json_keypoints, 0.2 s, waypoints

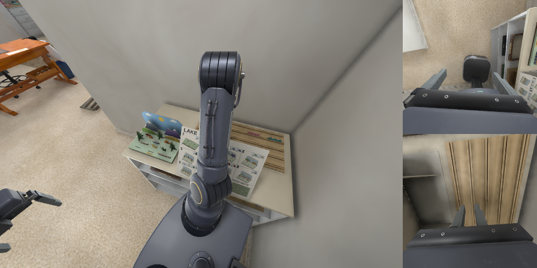R 199 -572 992, 0 1 -100, 21 -98 -1, 22. L 420 150 1153, 0 0 -100, 0 -100 0, 110. Base. Head -58 52. Camera 12 -65 1589, 33 -52 -79, -85 -53 0
{"right": {"points": [199.2, -573.0, 1111.9, 194.9, -551.8, 992.0, 203.7, -592.7, 991.8]}, "left": {"points": [420.5, 149.8, 1272.7, 420.3, 84.9, 1152.6, 420.3, 214.9, 1152.8]}, "base": [0.0, 0.0, 0.000], "head": [-1.010, 0.901]}

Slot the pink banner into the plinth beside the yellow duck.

{"right": {"points": [159.8, -601.1, 1092.6, 155.3, -580.6, 972.6, 164.2, -621.4, 972.6]}, "left": {"points": [420.3, 149.9, 1272.7, 420.1, 85.0, 1152.6, 420.2, 215.0, 1152.8]}}
